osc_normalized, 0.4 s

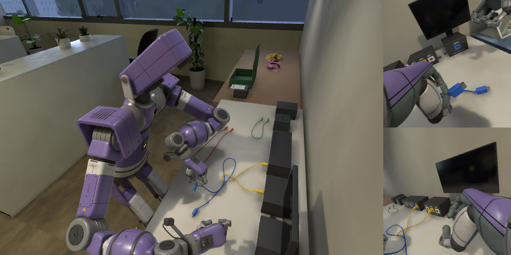R 460 -242 140, -10 79 -60, 94 28 21, 9, tips 17 30 107, 18 64 108, 6 44 74, -10 40 67. L 330 -69 73, 8 -21 -97, -100 -2 -7, 0, tips 16 -37 107, 19 -51 108, 6 -44 63, -10 -43 56. Base. Camera 574 -650 817, -33 75 -57, 93 36 -6

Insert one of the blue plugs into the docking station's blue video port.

[0.000, 0.000, 0.000, 0.000, 0.000, 0.000, 0.81, 0.000, 0.000, 0.000, 0.000, 0.000, 0.000, 0.000, 0.000, 0.000, 0.000, 0.000, 0.000, 0.134, 0.248, 0.011, -0.208, 0.282, 0.278, 1.00, 0.000, 0.000, 0.000, 0.000, 0.000, 0.000, 0.000, 0.000, 0.000, 0.000, 0.000, 0.000, 0.000, 0.000, 0.000]
